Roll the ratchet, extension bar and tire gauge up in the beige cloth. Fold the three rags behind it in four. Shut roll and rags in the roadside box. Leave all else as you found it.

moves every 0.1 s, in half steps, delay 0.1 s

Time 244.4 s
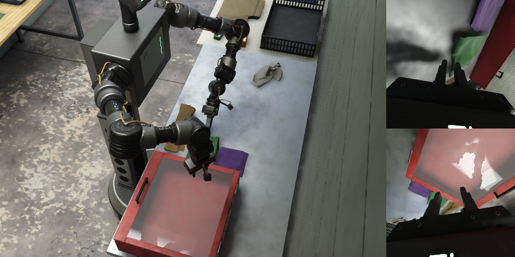C550 R499829469497598520414508449046e443742442 L509879562478573435476431431018e548804661

L534470567519490488500e516438527
L540464568522486484500e518428520
L544458570522486482500
L546456574522486484504
L549458579522486484500
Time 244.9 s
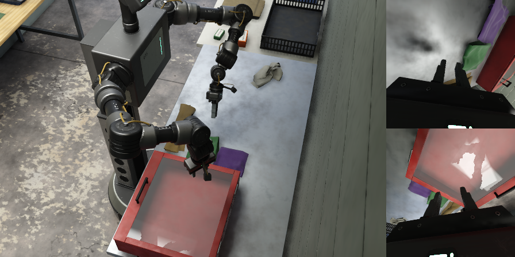C550 R499829469497598520414508449046e443742442 L519871579493584447476447419023e551788668

L551462583522486484500
L553470585521488486500e497432530
L557478585522486484504e494442528
L559488585520486482500e491456531
L559496587520484480500
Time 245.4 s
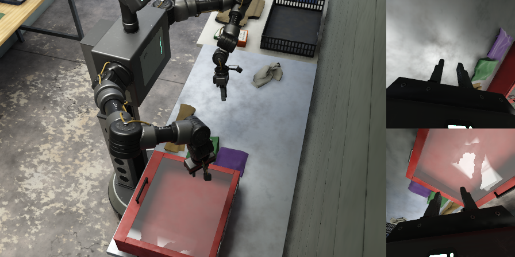C550 R499828469497598520414508449046e443742442 L533862601512592463481465408031e551771677

L563500588518484477500
L563500588518484477504
L563502588518486477500
L563502584516486477500
L565502584516486479500
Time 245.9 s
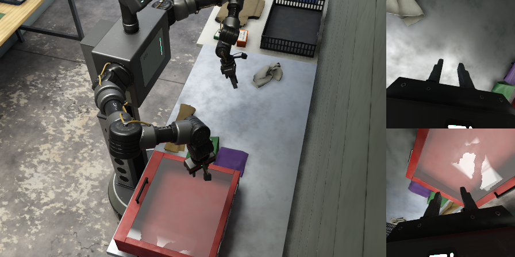C550 R499828469497598520414508449046e443742442 L549861623533592480489483402035e547767688

L565504584516486479500
L559504580514486481500
L554504571514488483503e474522544
L541504556511492487500e479522534
L529504539507494491500
